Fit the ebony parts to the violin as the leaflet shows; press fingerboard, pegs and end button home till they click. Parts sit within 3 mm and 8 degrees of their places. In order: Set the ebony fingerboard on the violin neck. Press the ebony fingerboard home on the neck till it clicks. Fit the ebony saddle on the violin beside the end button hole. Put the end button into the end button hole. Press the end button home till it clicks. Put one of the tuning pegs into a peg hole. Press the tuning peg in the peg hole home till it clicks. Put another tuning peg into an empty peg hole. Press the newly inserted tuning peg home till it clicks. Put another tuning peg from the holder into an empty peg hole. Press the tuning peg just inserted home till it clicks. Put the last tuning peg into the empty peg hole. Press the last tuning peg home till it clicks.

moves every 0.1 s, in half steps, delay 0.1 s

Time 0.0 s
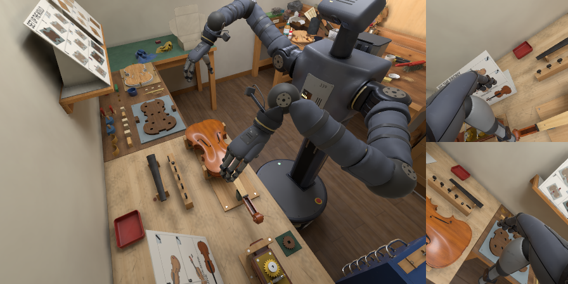C547 R477615459500600500414500449096t515488623i521606624m504606625r487607622l472604602e538572542 L511621338500600500586500551096t515512623i521394624m504394625r487393622l472396602e596608314

hold
R500496500 L500496500
R500486500e500486500 L500486500e500486500
R500472500e500470500 L500472500e500470500
R502460501e500460500 L502460501e500460500
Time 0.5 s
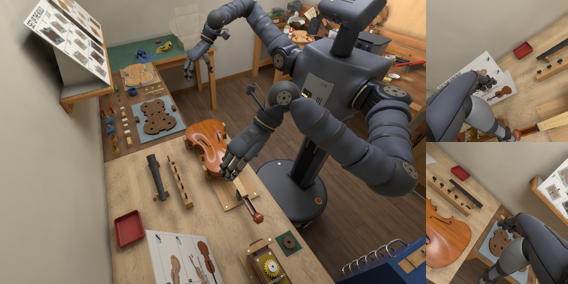C547 R477613459500600500414500449096t515488623i521606624m504606625r487607622l472604602e538571542 L511619338500600500586500551096t515512623i521394624m504394625r487393622l472396602e596607314

R502450501e501456498 L502450501e499456502
R500448500e501456498 L502448501e497454501
R500456500e500458500 L500456500e499458502
R500462500e500458500 L500462500e500460500
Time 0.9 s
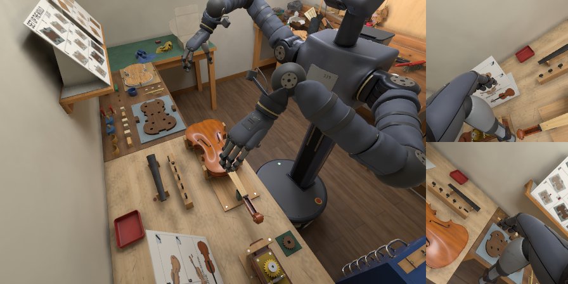C547 R477602459500600500414500449096t515488623i521606624m504606625r487607622l472604602e539561542 L512608338500600500586500551096t515512623i521394624m504394625r487393622l472396602e595597314

R500458500e500458500 L500458500e500458500
R500458500e500458500 L500458500e500458500
R502458501e500458500 L500458500e500458500
R502458501e500458500 L500460500e500458500
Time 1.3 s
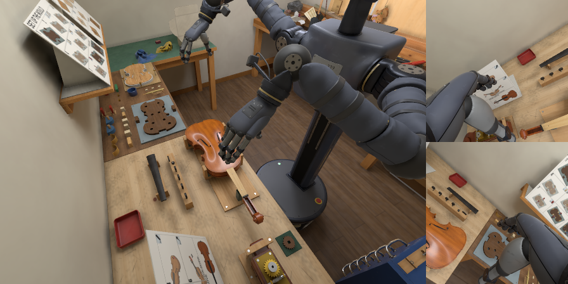C547 R477593460500600500414500449096t515488623i521606624m504606625r487607622l472604602e539552542 L511599338500600500586500551096t515512623i521394624m504394625r487393622l472396602e595588314

R501458498e500458500 L500458500e500458500
R501460498e500460500 L500460500e500460500
R500464500e500462500 L500464500e500462500
R500472500e497466501 L502472501e503468499
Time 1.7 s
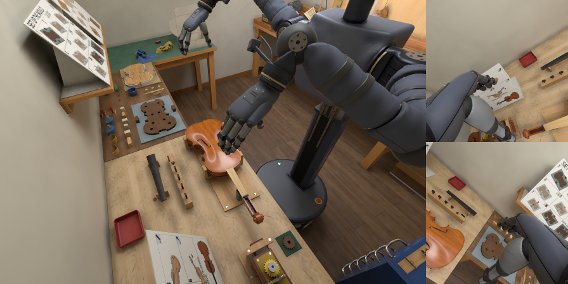C547 R478584459500600500414500449096t515488623i521606624m504606625r487607622l472604602e539543542 L511590338500600500586500551096t515512623i521394624m504394625r487393622l472396602e595578314

R500484500e497478501 L502484501e503480497
L500496500
hold
hold
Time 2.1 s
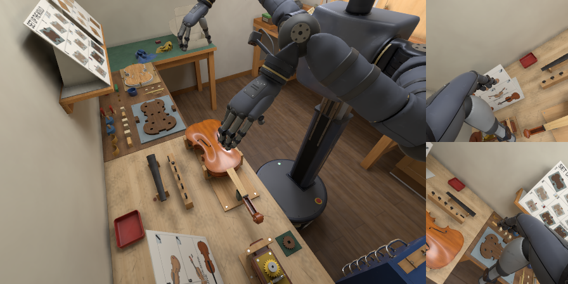C547 R478581459500600500414500449096t515488623i521606624m504606625r487607622l472604602e538538542 L512587338500600500586500551096t515512623i521394624m504394625r487393622l472396602e596574314

R500498500
hold
B505500498
B518500494
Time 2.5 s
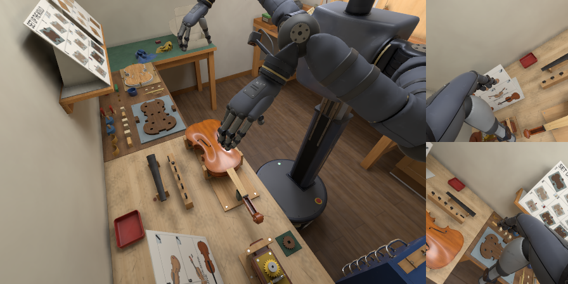C547 R477581459500600500414500449096t515488623i521606624m504606625r487607622l472604602e538538542 L511587338500600500586500551096t515512623i521394624m504394625r487393622l472396602e596574314

B533500488
B544499483
B549499481
B546499484
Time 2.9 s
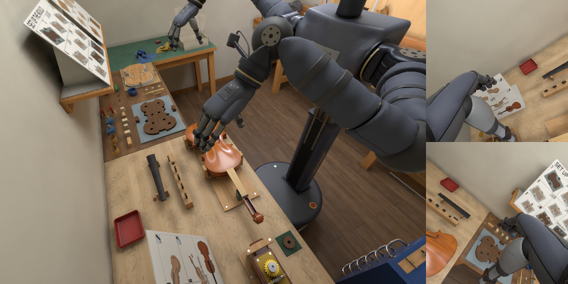C547 R468580458499600500412499452096t515488623i521606624m504606625r487607622l472604602e531538539 L498587336499600500588501548096t515512623i521394624m504394625r487393622l472396602e580574308

B535500489
B519500493
hold
hold
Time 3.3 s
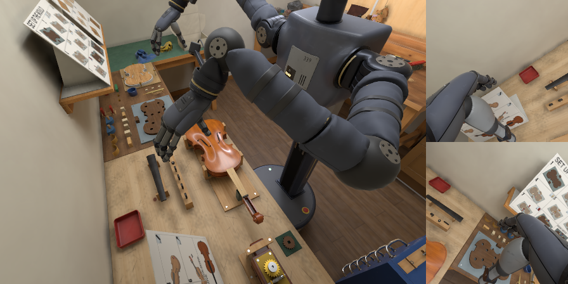C547 R451582455501600500410501456096t515488623i521606624m504606625r487607622l472604602e520538534 L477588332501600500590499544096t515512623i521394624m504394625r487393622l472396602e562574303

hold
hold
hold
hold
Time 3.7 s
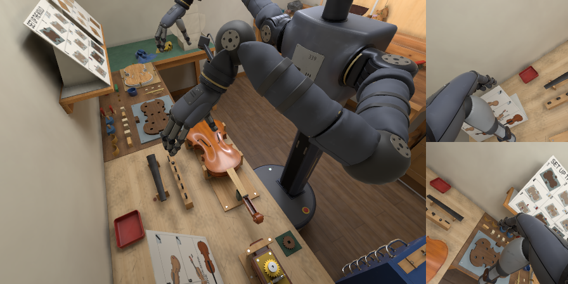C547 R455580457500600500410499456096t515488623i521606624m504606625r487607622l472604602e521538535 L480587334500600500590500544096t515512623i521394624m504394625r487393622l472396602e562574303

hold
hold
hold
hold
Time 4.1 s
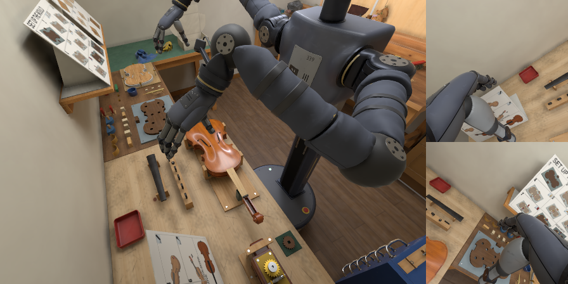C547 R454581456500600500410500456096t515488623i521606624m504606625r487607622l472604602e521538534 L480587333500600500590500544096t515512623i521394624m504394625r487393622l472396602e562574303

L496504499
L496510499501504498500
L504518501503508497500
L509526505504512495500e506526495
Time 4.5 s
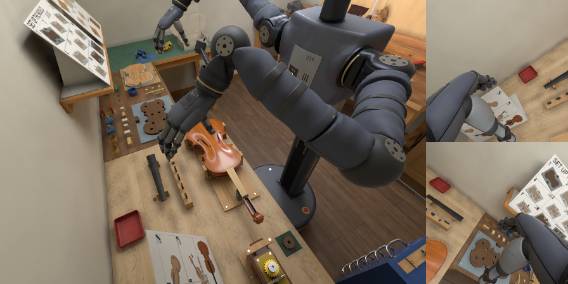C547 R454581456500600500410500456096t515488623i521606624m504606625r487607622l472604602e521538535 L479589333501600500591499542096t515512623i521394624m504394625r487393622l472396602e562574303

L513538506506518493500e505538497
L515550506509524492500e515544492
L517560507509528492500e519554493
L522568509509532492500e523562494
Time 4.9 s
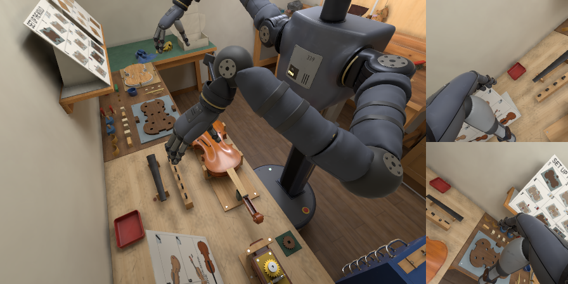C547 R454581457500600500410500456096t515488623i521606624m504606625r487607622l472604602e521538535 L482598335507600505596492528096t515512623i521394624m504394625r487393622l472396602e564582301

L528570510510534493500e531562493
L534574512512538495500e535566496
L538574511513540498500e542570498
L543576509515538500500e552574501
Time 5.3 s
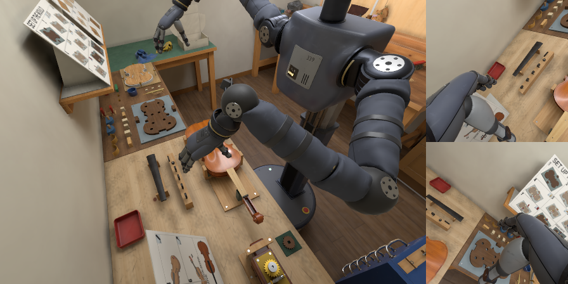C547 R454581456500600500410500456096t515488623i521606624m504606625r487607622l472604602e521538534 L489614337513599510599487499096t515512623i521394624m504394625r487393622l472396602e570596300

L546576507513538504500e558572502
L550574508512538508500e563566506
L552570507510536509500e566560509
L554564508509532511500e570554510
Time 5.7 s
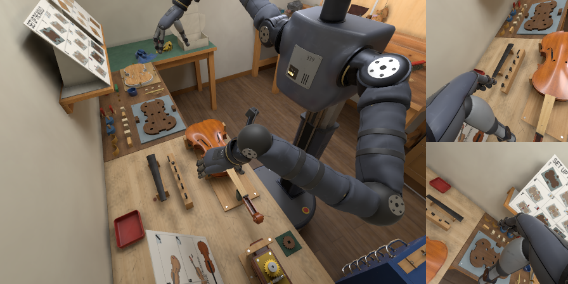C547 R454581456500600500410500456096t515488623i521606624m504606625r487607622l472604602e521538535 L500631339513598515595492469096t515512623i521394624m504394625r487393622l472396602e583612300

L555560506509530513500e572548511
L555554504506528514500e571540513
L553548503504526516500e569532514
L551544503504524516500e567524513
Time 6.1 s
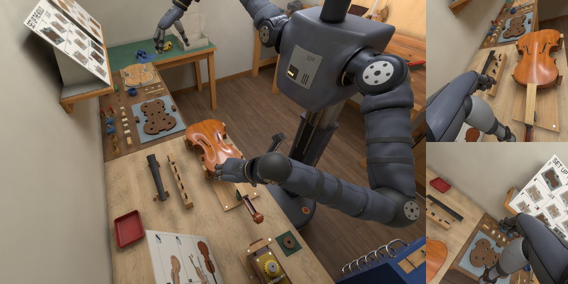C547 R454581456500600500410500456096t515488623i521606624m504606625r487607622l472604602e521538534 L510642340508598518587502451096t515512623i521394624m504394625r487393622l472396602e599622302

L547538503502520515500e563516514
L543530502500518515500e557512512
L539526501500516513500e551508511
L535522502501512511500e545504509
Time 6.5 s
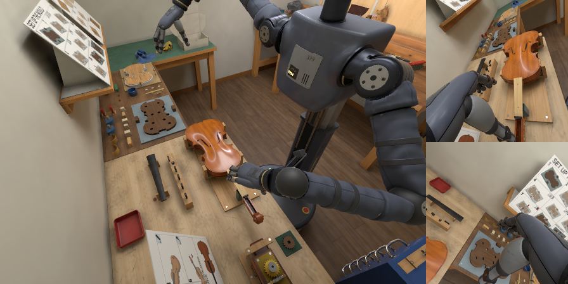C547 R454581456500600500410500456096t515488623i521606624m504606625r487607622l472604602e521538534 L522651341498598519576514436096t515512623i521394624m504394625r487393622l472396602e614627305

L529518502499510510500e537500509
L523514500498508508500e529500507
L516508501498506506500
L510506501
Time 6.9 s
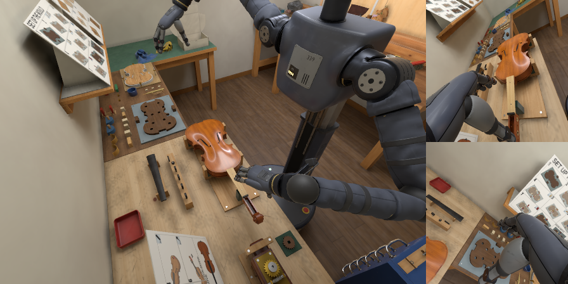C547 R454581456500600500410500456096t515488623i521606624m504606625r487607622l472604602e521538534 L527655341492598519570519431096t515512623i521394624m504394625r487393622l472396602e622627307

L504504501500502500500
hold
L500500500500500500500
hold
hold
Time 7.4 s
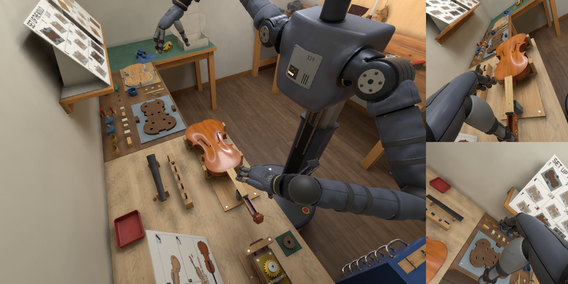C547 R454581456500600500410500456096t515488623i521606624m504606625r487607622l472604602e521538534 L528656341492598519569520430096t515512623i521394624m504394625r487393622l472396602e624627307

hold
Li501500500r500508501l500501501
Li502500500m501500500r500538496l502520507
Lm502500500r502563471l505552499
Li502500500r502555450l507563471
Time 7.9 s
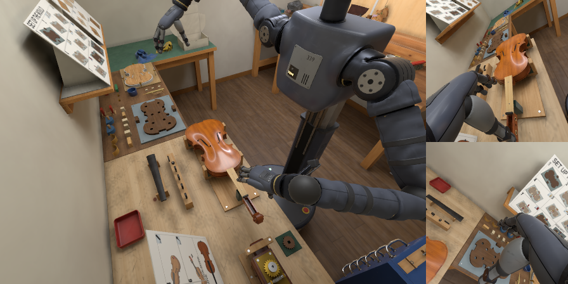C547 R454581456500600500410500456096t515488623i521606624m504606625r487607622l472604602e521538534 L528656341492598519569520430096t515512623i522395624m504394625r487418621l473407607e624627307

Lr502528451l505543452
Lr501505472
Ll501500484
Lr500499497l501500498
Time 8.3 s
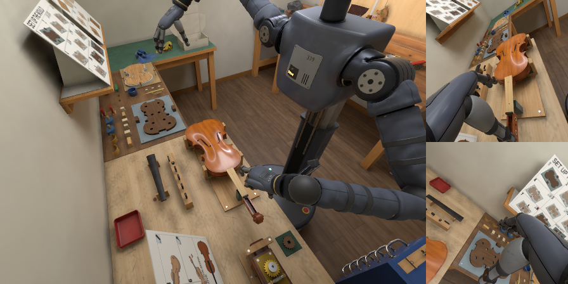C547 R454581456500600500410500456096t515488623i521606624m504606625r487607622l472604602e521538534 L528656341492598519569520430096t515512623i524395624m506394625r490460568l478462563e624627307

R499500502 Lr500500498l501500498
R494500507498502499500 Ll500500498
R485500514494508500500
R476500524489514503500 Ll500500499
R467502536485518502500
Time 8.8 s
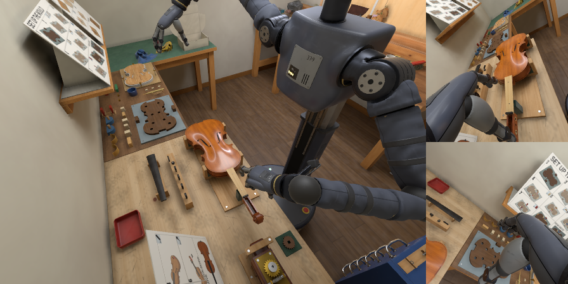C547 R453581458500600498409499458096t515488623i521606624m504606625r487607622l472604602e521539535 L528656341492598519569520430096t515512623i524395624m506394625r490460566l479462561e624627307

R457506546483522501500e505540524
R451514552480526503500e505548524 Ll500499499
R446522555477528501500e501562525
R443532554473528500500e495576524
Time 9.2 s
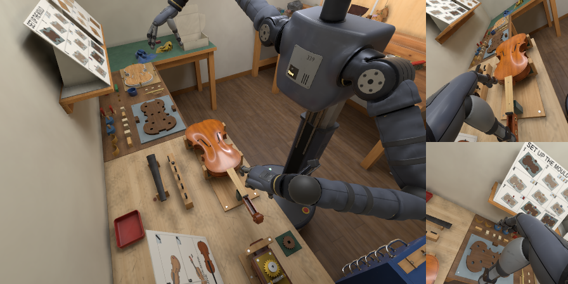C547 R444582467496599485404493474096t515488623i521606624m504606625r487607622l472604602e522549541 L528656341492598519569520430096t515512623i524395624m506394625r490460566l479461560e624627307

R439544551471530498500e491582518
R436558542472530496500e485588510 L500500500
R436570525472528496500e475592501
R438588505475524493500e467598486
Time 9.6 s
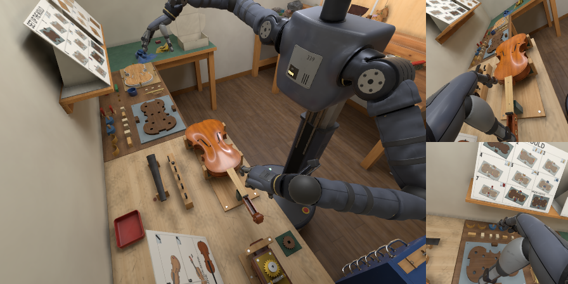C547 R430592478492593465400491499096t515488623i521606624m504606625r487607622l472604602e520567545 L528656341492598519569520430096t515512623i524395624m506394625r490460566l478461560e624627307

R444610484483516487500e458598473
R452632463492508485500e454596459
R460636438496500486500e447588445
R471636414500496485500e445582432
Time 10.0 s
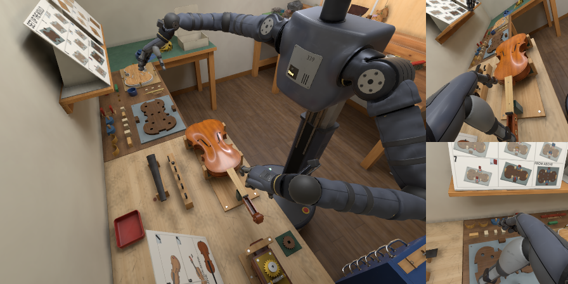C547 R418615475495588453401500512096t515488623i521606624m504606625r487607622l472604602e511589539 L528656341492598519569519430096t515512623i524395624m506394625r490460566l478461560e624627307

R481628392504490487500e443574419
R492620377508486488500e447564411
R500606365512482493500e447550403
R509590357516478496500e451538398
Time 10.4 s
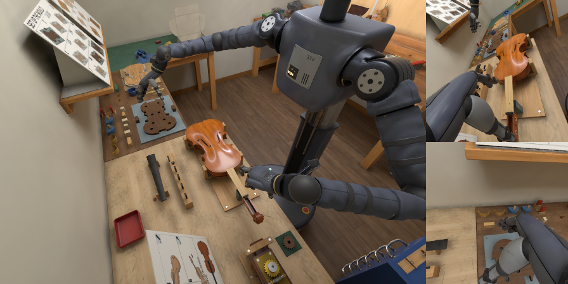C547 R413644452508588454401512505096t515488623i521606624m504606625r487607622l472604602e498606522 L528656341492598519569519430096t515512623i524395624m506394625r490460566l478461560e624627307

R515574356516478501500e456526395
R520558360519476506500e462516395
R522542367520476510500e468506397
R522528375519476512500e473498400
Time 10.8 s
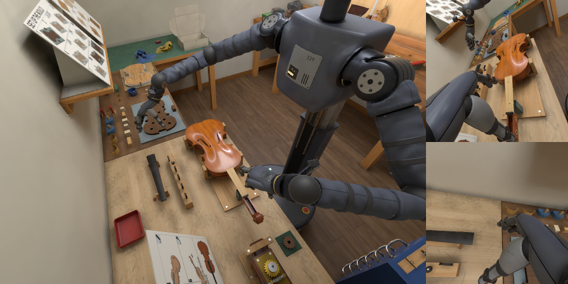C547 R415662421516594468401513489096t515488623i521606624m504606625r487607622l472604602e487612499 L528656341492598519569519430096t515512623i524395624m506394625r490460566l478461560e624627307

R521516387519476514500e479490406
R521508400518478516500e485486414
R517502413516480515500e489484424
R515496427514484515500e492484433
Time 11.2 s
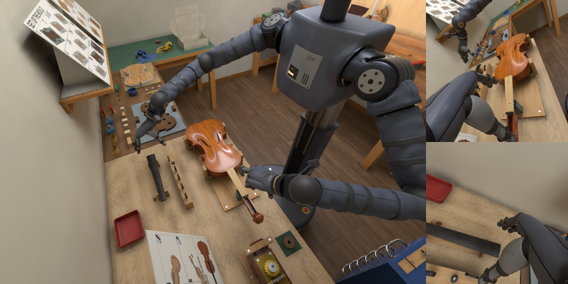C547 R419666396510598486404506472096t515488623i521606624m504606625r487607622l472604602e482610477 L528656341492598519569519430096t515512623i524395624m506394625r490460566l478461560e624627307

R511492441513486514500e497486445
R508492452511488514500e500488456
R506494464507492510500e499490466
R504496478504494507500e499492481
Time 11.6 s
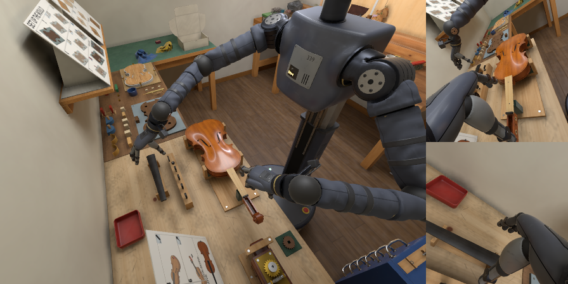C547 R421666383502600496407500463096t515488623i521606624m504606625r487607622l472604602e481607465 L528656341492598519569520430096t515512623i524395624m506394625r490460566l478461560e624627307

R503496490
hold
hold
hold
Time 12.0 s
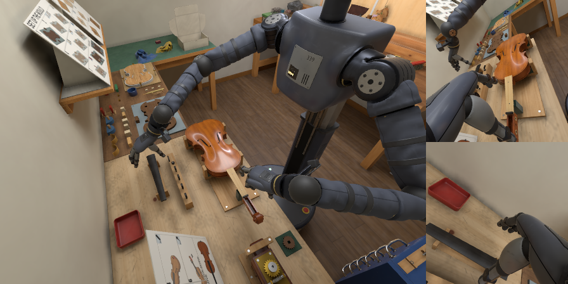C547 R422665379498600499409497459096t515488623i521606624m504606625r487607622l472604602e481606462 L528656341492598519569520430096t515512623i524395624m506394625r490460566l478461560e624627307

R500500500r500499500
Ri501500500m501500500r500482501l500495503
Ri502500500r501452490l503467506
Rm502500500r502437461l507440489
Ri502500500r502455449l507442460
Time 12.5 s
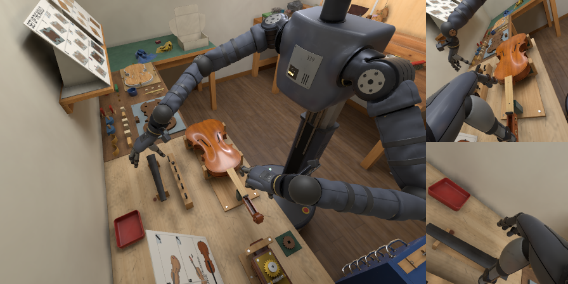C547 R422665379498600499409497459096t515488623i522605624m505606625r488586622l472595607e481606462 L528656341492598519569520430096t515512623i524395624m506394625r490460566l478461560e624627307

Rr502481459l502469454
Rr501497482l501494468
Rr500499496l501501491
Rt500503501i500494501m500497500r500500495l501500496 Lt500497501i500506501m500503500
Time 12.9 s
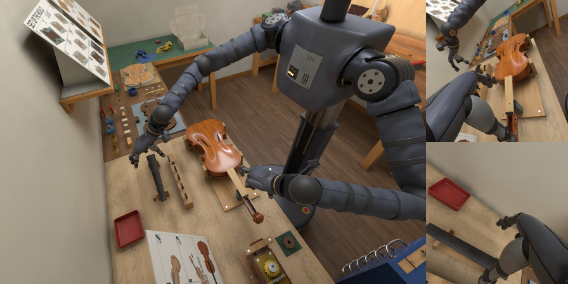C547 R422665379498600499409497459096t515488623i524605624m506606625r490540571l478539564e481606462 L528656341492598519569520430096t515512623i524395624m506394625r490460566l478461560e624627307

R500506500t500511501i500485501m500488500 L500506500t500495501i500508501m500505500
R500516500t500511501i500486501m500488500 L500514500i500507501
R500528500t500512500i500489500m500488500 L500524500t500495501i500505500m500505500
R499538502502500501500t500511500i500496500m500488500 L499528498t500494500i500505500m500505500
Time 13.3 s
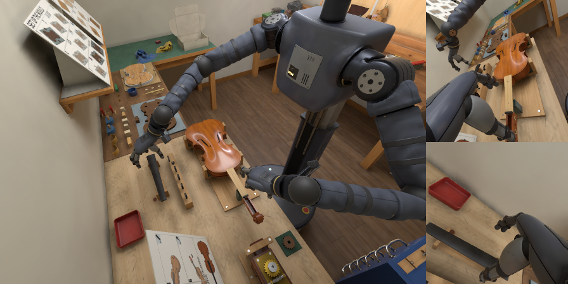C547 R422666379498600498409497459082t515497625i524592626m506597625r490540566l479539560e481607462 L528657341492598519569519430093t515508624i524402625m506398625r490460566l478461560e624627307

R500542500t500506500i500496500m500494500 L498526499t500494500m500505500
R500542500t500507500i500496500m500495500 L500520500i500504500m500505500
R500534500t500503500i500499500m500499500 L502510501t500495500i500505500m500505500
R502524501t500508500i500498500m500497500r500501498l500500498 Lt500494500m500505500
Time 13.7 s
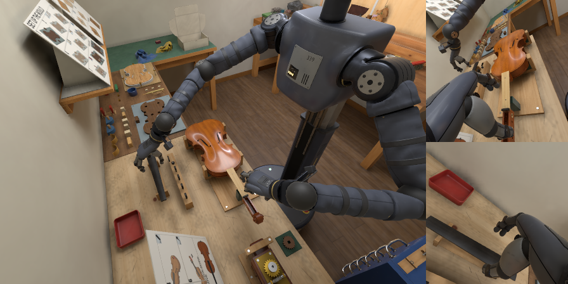C547 R421675379498600499409498459065t515506624i524586626m506587625r490540566l479539560e483610459 L528663340492598519569520430081t515501624i524407625m506404625r490460566l478461560e625629309

Rt500501500i500500499m500499500r500501500l500501500 L500500500i500505500m501505500
R500502500t500505500i500497500m500497500r500500499l500500499 Lt500495500i500505500m501505500
Rt500498500i500499500m500499500r500500501l500500501 Lt500495500m500505500
Lt500495500i500505500m500505500
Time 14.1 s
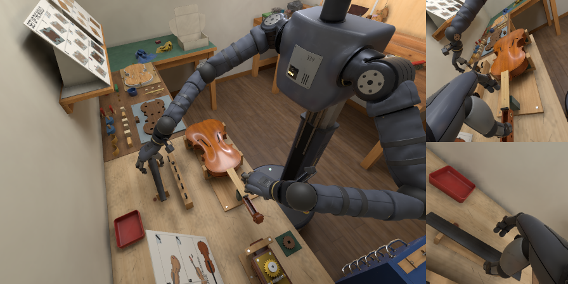C547 R422678379498600499409497459059t515511624i524585625m506585625r490541565l479539559e484612458 L528663340492598519569519430069t515495624i524414625m507410625r490460566l478461560e625629309

Lt500495500i500505500m500505500
Lt500495500i500505500m500505500
Lt500495500i500505500m500505500
Lt500496500i500505500m500505500
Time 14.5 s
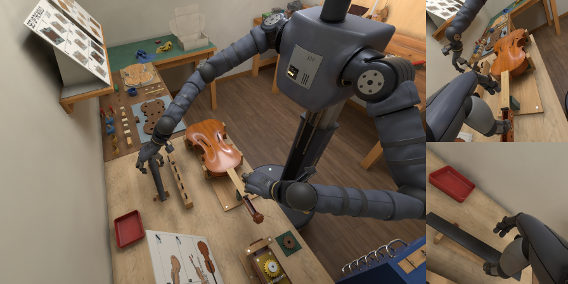C547 R422678379498600499409497459059t515510624i524584625m506584625r490540566l478539560e484612458 L528663340492598519569520430057t515490624i524420625m506416625r490460566l478461560e625629309

Lt500496500i500505500m500505500
Lt500496500i500505500m500505500
Lt500496500i500505500m500505500
Lt500496500i500505500m500505500
